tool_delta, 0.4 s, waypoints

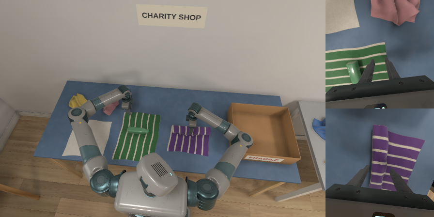R 183 1347 673, -1 100 0, -10 0 -99, 80. L -281 1342 820, 0 100 1, 11 0 99, 39. Base. Camera 2245, -1 85 53, 100 2 0

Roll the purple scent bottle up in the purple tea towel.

R500498540500501501500 L500500500 B500500500
